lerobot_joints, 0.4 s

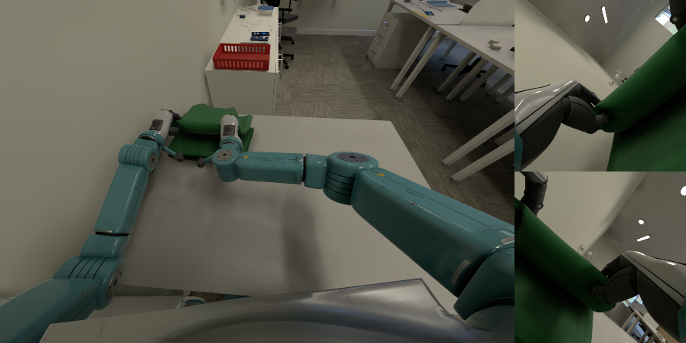R joints 69 1 -88 74 -23 -80 96, 649 35 110, 70 -7 -71, 71 -7 70, 1, tips 19 42 123, 21 60 126, 3 57 125. L joints 32 17 -13 90 10 -26 11, 692 231 110, 70 -9 -71, -70 9 -71, 1, tips 18 -43 122, 22 -60 126, 3 -57 125. Torso joints 257. Base. Head -6 54. Camera 161 -7 522, 58 -6 -81, -10 -100 0
{"right_j1.pos": 69.3, "right_j2.pos": 1.0, "right_j3.pos": -88.5, "right_j4.pos": 74.4, "right_j5.pos": -22.5, "right_j6.pos": -79.8, "right_j7.pos": 95.8, "right_grip.pos": 1, "right_thumb_x.pos": 19.1, "right_thumb_y.pos": 42.2, "right_thumb_z.pos": 122.7, "right_index_x.pos": 21.0, "right_index_y.pos": 60.4, "right_index_z.pos": 125.8, "right_middle_x.pos": 3.3, "right_middle_y.pos": 56.5, "right_middle_z.pos": 125.3, "left_j1.pos": 31.6, "left_j2.pos": 17.0, "left_j3.pos": -12.6, "left_j4.pos": 89.6, "left_j5.pos": 10.0, "left_j6.pos": -25.9, "left_j7.pos": 11.0, "left_grip.pos": 1, "left_thumb_x.pos": 18.0, "left_thumb_y.pos": -42.5, "left_thumb_z.pos": 122.5, "left_index_x.pos": 21.9, "left_index_y.pos": -60.2, "left_index_z.pos": 126.3, "left_middle_x.pos": 2.7, "left_middle_y.pos": -57.0, "left_middle_z.pos": 124.9, "t1.pos": 257.4, "forward.pos": 0.0, "left.pos": 0.0, "turn_left.pos": 0.0, "pan.pos": -5.7, "tilt.pos": 54.3}

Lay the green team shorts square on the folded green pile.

{"right_j1.pos": 67.4, "right_j2.pos": -0.2, "right_j3.pos": -88.9, "right_j4.pos": 74.7, "right_j5.pos": -23.2, "right_j6.pos": -83.1, "right_j7.pos": 96.0, "right_grip.pos": 0, "right_thumb_x.pos": 21.0, "right_thumb_y.pos": 75.5, "right_thumb_z.pos": 103.6, "right_index_x.pos": 19.4, "right_index_y.pos": 31.8, "right_index_z.pos": 111.7, "right_middle_x.pos": 4.7, "right_middle_y.pos": 42.8, "right_middle_z.pos": 118.1, "left_j1.pos": 28.7, "left_j2.pos": 19.1, "left_j3.pos": -12.9, "left_j4.pos": 92.0, "left_j5.pos": 11.6, "left_j6.pos": -25.7, "left_j7.pos": 11.1, "left_grip.pos": 0, "left_thumb_x.pos": 20.5, "left_thumb_y.pos": -75.2, "left_thumb_z.pos": 104.0, "left_index_x.pos": 19.0, "left_index_y.pos": -31.0, "left_index_z.pos": 112.0, "left_middle_x.pos": 4.4, "left_middle_y.pos": -45.2, "left_middle_z.pos": 118.2, "t1.pos": 258.1, "forward.pos": 0.0, "left.pos": -0.2, "turn_left.pos": 0.0, "pan.pos": -5.7, "tilt.pos": 54.3}
